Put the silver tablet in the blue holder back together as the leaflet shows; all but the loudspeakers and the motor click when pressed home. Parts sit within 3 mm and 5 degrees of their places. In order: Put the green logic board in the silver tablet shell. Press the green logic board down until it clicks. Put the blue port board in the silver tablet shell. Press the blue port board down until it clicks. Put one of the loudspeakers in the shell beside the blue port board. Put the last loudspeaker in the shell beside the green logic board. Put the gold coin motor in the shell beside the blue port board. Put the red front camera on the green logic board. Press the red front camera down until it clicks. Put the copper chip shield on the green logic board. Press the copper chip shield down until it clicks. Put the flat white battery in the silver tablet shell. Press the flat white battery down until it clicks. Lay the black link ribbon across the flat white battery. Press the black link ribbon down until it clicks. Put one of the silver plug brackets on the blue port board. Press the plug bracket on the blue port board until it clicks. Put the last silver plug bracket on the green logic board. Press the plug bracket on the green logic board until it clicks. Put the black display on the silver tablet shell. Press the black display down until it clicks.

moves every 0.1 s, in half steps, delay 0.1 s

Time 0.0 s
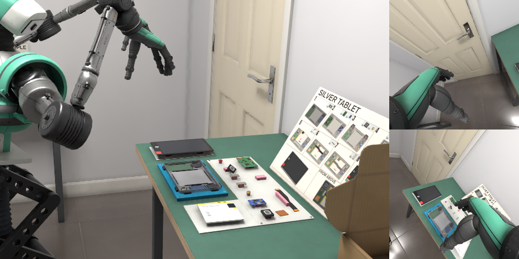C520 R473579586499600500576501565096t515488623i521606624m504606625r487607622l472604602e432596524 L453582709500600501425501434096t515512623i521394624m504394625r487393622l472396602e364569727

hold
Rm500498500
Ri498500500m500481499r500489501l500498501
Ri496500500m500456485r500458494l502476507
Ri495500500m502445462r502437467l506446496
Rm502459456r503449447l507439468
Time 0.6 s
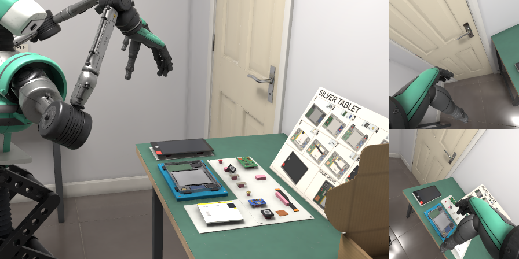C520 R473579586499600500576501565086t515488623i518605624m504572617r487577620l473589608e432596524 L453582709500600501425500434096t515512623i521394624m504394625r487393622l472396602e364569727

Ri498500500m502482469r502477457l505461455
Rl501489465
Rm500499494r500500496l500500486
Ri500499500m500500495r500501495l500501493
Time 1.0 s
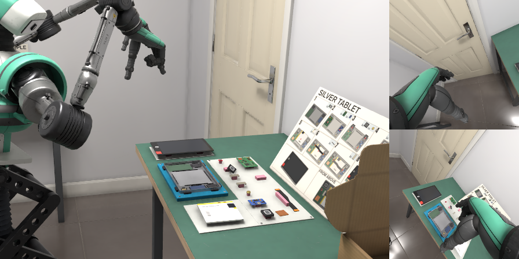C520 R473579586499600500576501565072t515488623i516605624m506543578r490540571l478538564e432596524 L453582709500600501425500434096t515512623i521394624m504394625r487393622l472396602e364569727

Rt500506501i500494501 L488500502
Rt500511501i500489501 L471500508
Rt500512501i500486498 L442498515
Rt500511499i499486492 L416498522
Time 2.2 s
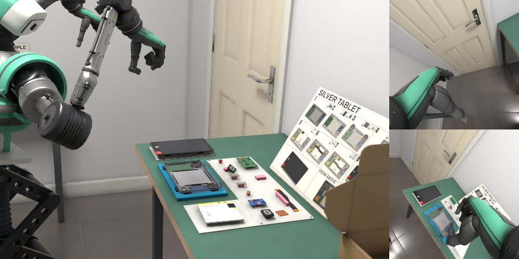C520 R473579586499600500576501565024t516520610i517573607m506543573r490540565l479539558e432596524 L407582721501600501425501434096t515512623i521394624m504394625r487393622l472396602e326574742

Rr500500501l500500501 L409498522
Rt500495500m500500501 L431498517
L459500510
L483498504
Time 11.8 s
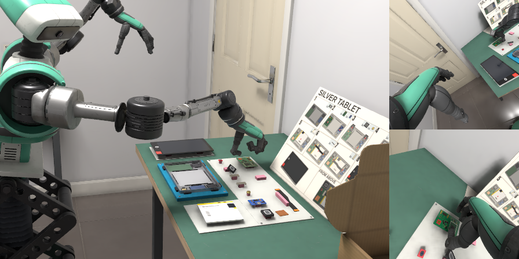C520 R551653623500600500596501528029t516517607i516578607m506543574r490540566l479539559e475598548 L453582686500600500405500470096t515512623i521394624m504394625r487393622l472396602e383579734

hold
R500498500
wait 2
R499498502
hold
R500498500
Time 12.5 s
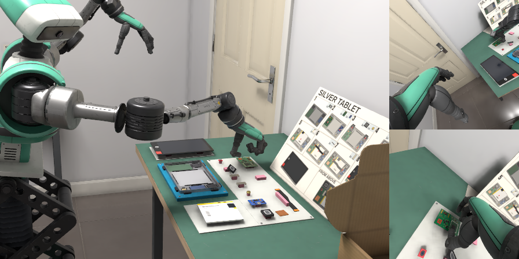C520 R551654622500600500596501528029t516517607i516578607m506543574r490540566l479539559e475599548 L453582686500600500405500470096t515512623i521394624m504394625r487393622l472396602e383579734

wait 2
R500504500
R500512500
R500522500
R501526498
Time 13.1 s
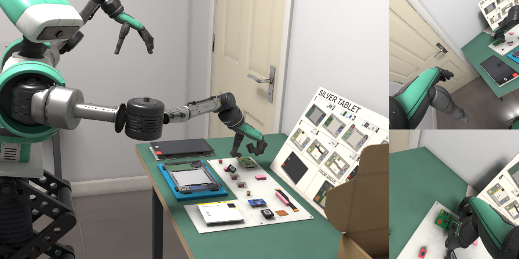C520 R551655623500600500596501528029t516517607i516578607m506543574r490540566l479539559e475599549 L453582686500600500405500470096t515512623i521394624m504394625r487393622l472396602e383579734

R500524500
R498516499
R498508499
hold
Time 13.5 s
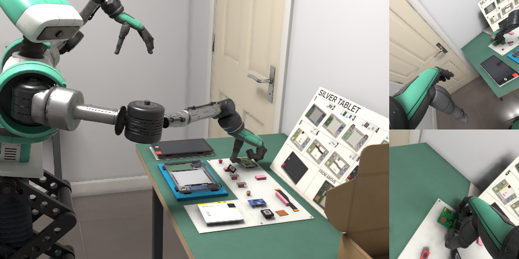C520 R551659623500600500596501528029t516517607i516578607m506543574r490540566l479539559e475601549 L453582686500600500405500470096t515512623i521394624m504394625r487393622l472396602e383579734

hold
hold
Rt501506499i501495500
hold
Ri500495500
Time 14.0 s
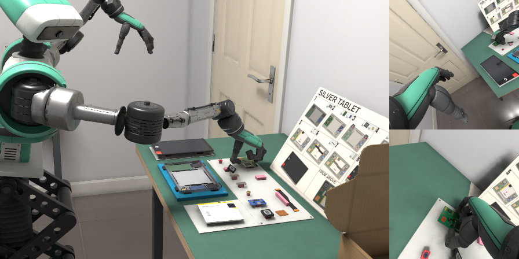C520 R551660622500600500596501528026t516519606i516576607m506543574r490540566l479539559e475602549 L453582686500600500405500470096t515512623i521394624m504394625r487393622l472396602e383579734

Rt500499500i500499500
Rt499502500i500497499m500500498r500500498l500500499
R500500500i501496499m500500497r500500497l501500497
Rt500504499m500500497
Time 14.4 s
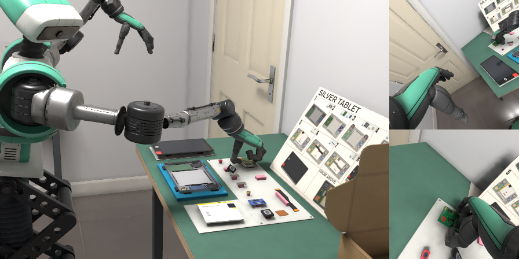C520 R551660622500600500596500528025t516519607i516574607m506543573r490540565l479539559e475602549 L453582686500600500405500470096t515512623i521394624m504394625r487393622l472396602e383579734

Rm500500497r500500497l501501497
Rm500500497r500500497
Ri500496499m500500497l500500498
Rm500500497r500500497l500500498
hold
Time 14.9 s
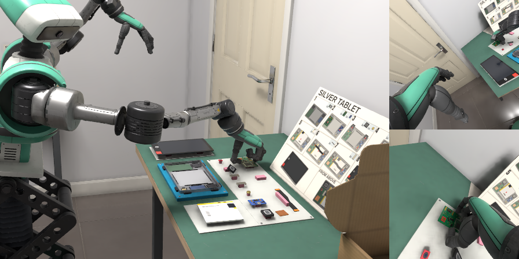C520 R551660622500600500596500528025t516519607i516574607m506544568r490540561l479540555e475601549 L453582686500600500405500470096t515512623i521394624m504394625r487393622l472396602e383579734

Rm500500497r500501498l500501498
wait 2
R500480500m500501499r500501499l500501499
R496458499500502500500
R487442495500512500500e502470490
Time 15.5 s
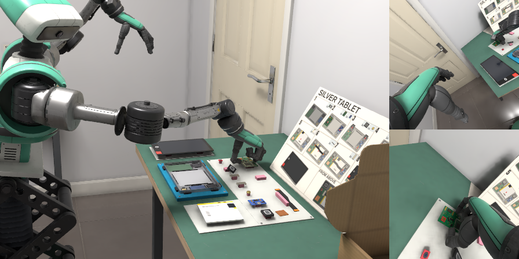C520 R551660622500600500596501528025t516519607i516574607m506544565r490541558l478541553e475601549 L453582686500600500405500470096t515512623i521394624m504394625r487393622l472396602e383579734

R473448491501524503500e501468487
R459462490501534503500
R450482486501540503500
R448494485501540503500
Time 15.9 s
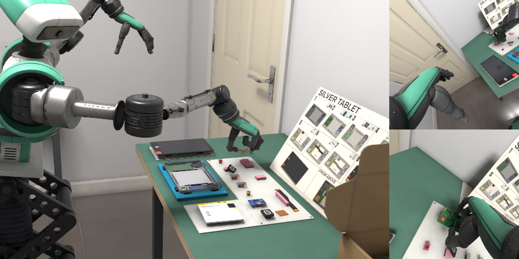C520 R546649621499600501599501514025t516520606i516574607m506545564r490542558l478541552e475596546 L453582686500600500405500470096t515512623i521394624m504394625r487393622l472396602e383579734

R450500486500540504500
R450500484500540504500
R450500486500540504500
R450500486500540504500
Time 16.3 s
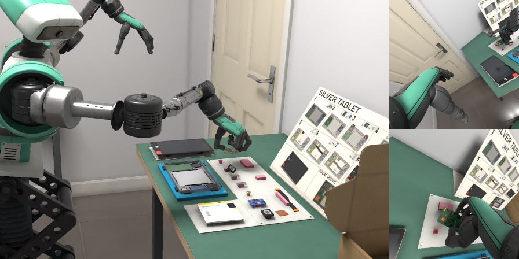C520 R536648618498600502599503486025t516520606i516574607m506545564r490542558l478541552e475595543 L453582686500600500405500470096t515512623i521394624m504394625r487393622l472396602e383579734

R450500486500542504500e502496505
R450500486500542504500e501496507
R450500486500540504500e501500507
R451500489500540504500e501504509
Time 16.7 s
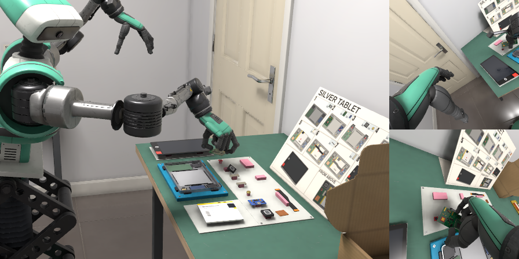C520 R526648615497600504591505458025t516520606i516574608m506545564r490542558l478541552e475595543 L453582686500600500405500470096t515512623i521394624m504394625r487393622l472396602e383579734

R450502486500540504500e501506507
R450500486500540504500e501500507
R450500486500540504500e501486507
R450500486500542504500e501472507
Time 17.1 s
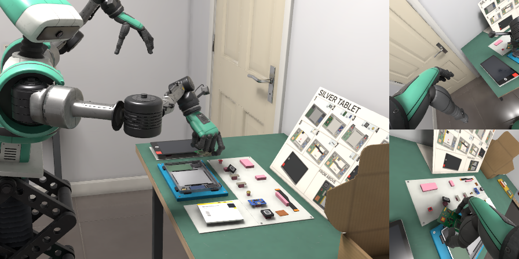C520 R517648613496600506578506437025t516520606i516574608m506545564r490542558l478541552e475596544 L453582686500600500405500470096t515512623i521394624m504394625r487393622l472396602e383579734

R450500486500542504500e501466507
R448500485500540504500e500464506
R445500486500540504500e499464504
R448506485501540503500e498466506
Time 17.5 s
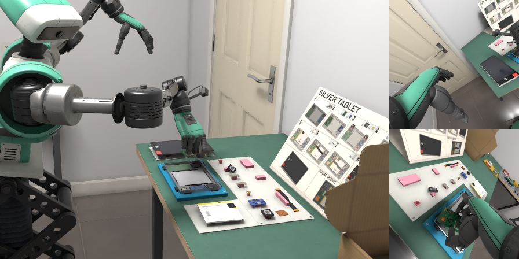C520 R507648610496600508556508418025t516520606i516574608m506545564r490542558l478541552e475590545 L453582686500600500405500470096t515512623i521394624m504394625r487393622l472396602e383579734

R453518488500538504500e499472508
R469526492500528504500e499478508
R484532496501516503500e500486511
R494522498e500492506
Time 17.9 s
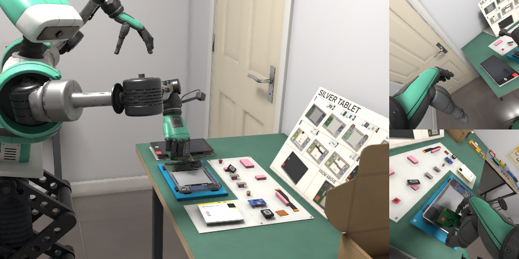C520 R497651607497600509531510405025t516520606i516574608m506545564r490542558l478541552e475584546 L453582686500600500405500470096t515512623i521394624m504394625r487393622l472396602e383579734

Re499494502
hold
hold
hold
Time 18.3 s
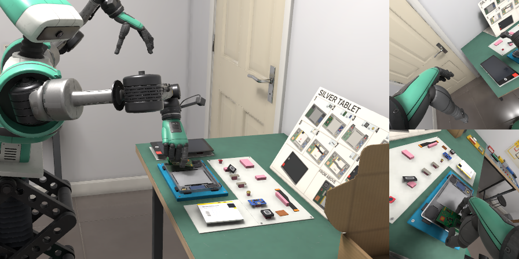C520 R496654606497599510528510405025t516520606i516574608m506545564r490542558l478541552e475582547 L453582685500600500405500470096t515512623i521394624m504394625r487393622l472396602e383579734

hold
hold
hold
hold
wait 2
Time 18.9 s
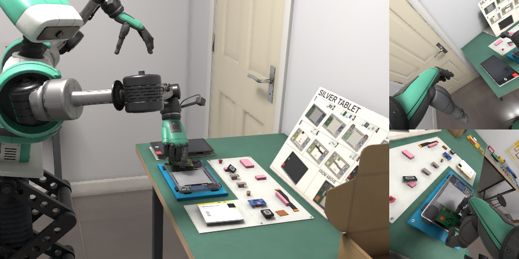C520 R496654607497599510528510405025t516520606i516574608m506545564r490542558l478541552e475582547 L453582686500600500405500470096t515512623i521394624m504394625r487393622l472396602e383579734

hold
R497502501500500494500
R496504500503500488500
R492510499506498481500
R493512497507496477500
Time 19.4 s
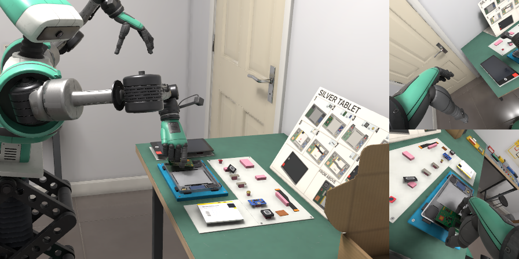C520 R496655607501599510529510405025t516520606i516574608m506545564r490542558l478541552e475582547 L453582686500600500405500470096t515512623i521394624m504394625r487393622l472396602e383579734

R494514498505498483500
R498512499
R500508500500500500500
R500502500
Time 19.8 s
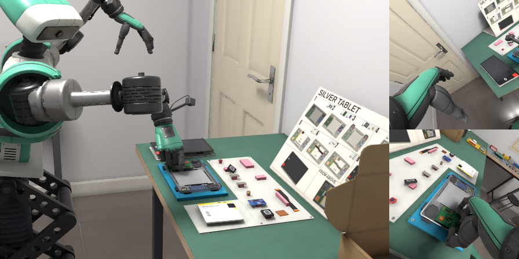C520 R495657606512598514531510405025t516520606i516574608m506545564r490542558l478541552e474583545 L453582685500600500405500470096t515512623i521394624m504394625r487393622l472396602e383579734

hold
hold
R498496499501500498500
R496494499504500495500
R496498499
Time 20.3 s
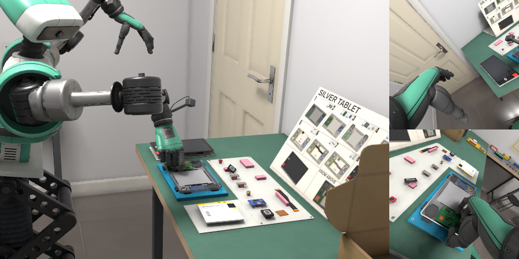C520 R495658606512598514531510405025t516520606i516574608m506545564r490542558l478541552e474583545 L453582686500600500405500470096t515512623i521394624m504394625r487393622l472396602e383579734

R498502499
hold
R500502500
hold
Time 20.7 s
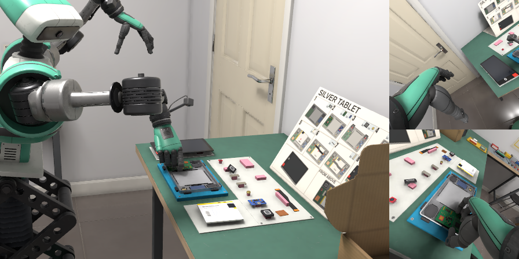C520 R495658606514598516531511406025t516520606i516574608m506545564r490542558l478541552e474583544 L453582685500600500405500470096t515512623i521394624m504394625r487393622l472396602e383579734

hold
Rt500503499i500497499
Rt500501500i500499500
Rt500499500i500501500
hold
Rt499497501i500503500
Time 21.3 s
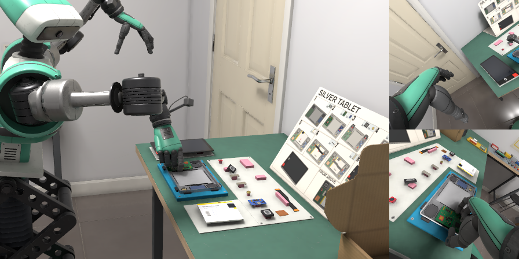C520 R495658606514598516531511406025t516520606i516574608m506545564r490542558l478541552e474583544 L453582686500600500405500470096t515512623i521394624m504394625r487393622l472396602e383579734

Rt500497501
Rt498498501
R500500500
Rt498498500
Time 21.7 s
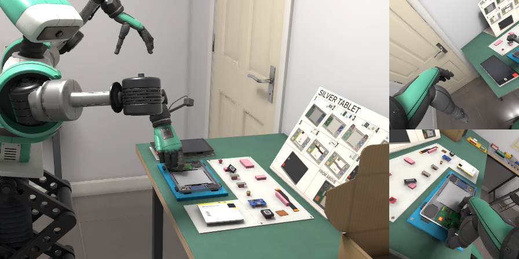C520 R495658606514598516531511406029t515517607i516577608m506545564r490542558l478541552e474583544 L453582685500600500405500470096t515512623i521394624m504394625r487393622l472396602e383579734

R499496504499498504500
R497492512497498507500t500498500
R496492526494498515500t501499500
R491498537492498520500t502500500i500501500m500499505r500499504l501498503
R490500535492498520500m500499507
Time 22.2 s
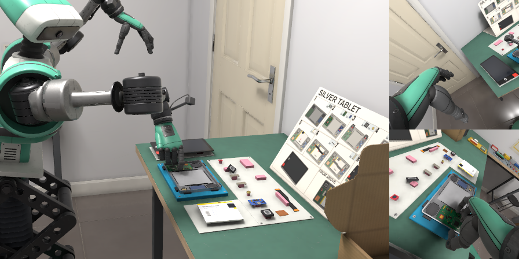C520 R494657609508599514532511406030t515516607i516577608m506545564r490542558l478541552e475583547 L453582685500600500405500470096t515512623i521394624m504394625r487393622l472396602e383579734

R492498525494498515500m500499507l501497504
R497498512m500500505r500500502
Rm500500503r500500502l500500502
Rr500500502l500500502
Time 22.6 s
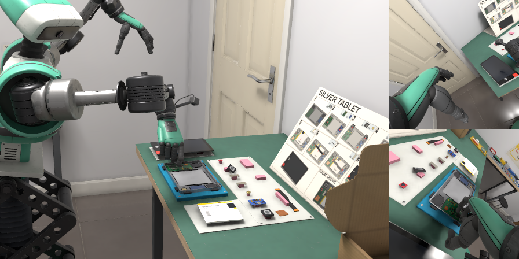C520 R493656614497600509532510406030t516516607i516578608m506543572r490541562l479538556e476584554 L453582686500600500405500470096t515512623i521394624m504394625r487393622l472396602e383579734

Rm500500501r500500502
Rr500500502l500500502
R500502500r500500502e499494502
R499506497
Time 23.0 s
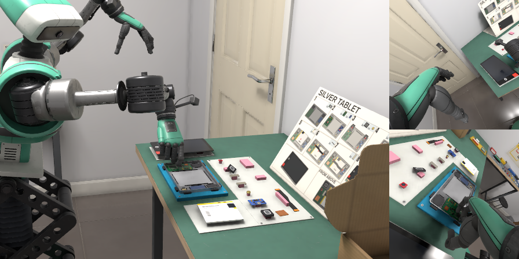C520 R492657614497600509532510406030t516516607i516578608m506543574r490541564l479538558e476584554 L453582686500600500405500470096t515512623i521394624m504394625r487393622l472396602e383579734

R499510497l500501501
R498516499
R498518499
R497524501
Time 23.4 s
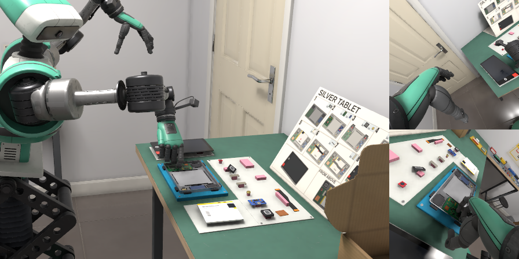C520 R492658614498600509532510406030t516516607i516577606m506543574r490541566l479539560e476584554 L452582685500600500405500470096t515512623i521394624m504394625r487393622l472396602e383579734

R497524501501500503500i499501503
R497524501
R497524501i499502505
Ri499503506
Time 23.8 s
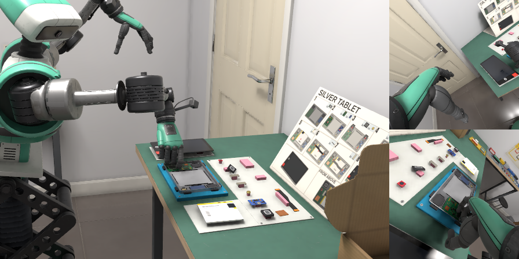C520 R493659613499600508532508405029t516516607i517576604m506543574r490541566l479539560e476585554 L452582685500600500405500470096t515512623i521394624m504394625r487393622l472396602e383579734

hold
Ri498504507
R497518503t500501500i499503505
R497502501i499502504
R498480499505498504500i499502505e497482490
R509454489504490501500i499502505e492456477
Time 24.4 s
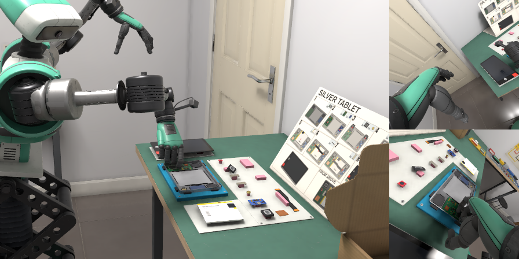C520 R492658613498600508532508406029t516517607i516577606m506543574r490541566l479539560e476585555 L452582686500600500405500470096t515512623i521394624m504394625r487393622l472396602e383579734

R523438475503482499500t500499500i500501502e487444462
R538452459501472498500i500499498e486458449
R548480450500464500500
R555496444498460499500
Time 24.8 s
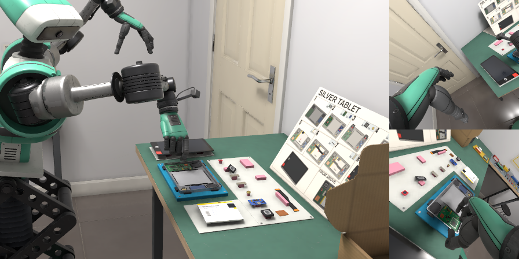C520 R496649609497600509543509410030t516516607i516578610m506543574r490541566l479539560e474576548 L452582686500600500405500470096t515512623i521394624m504394625r487393622l472396602e383579734

R557498445499460497500i500500499
R555498444500460496500
R552498446500460496500
R553500444497460497500
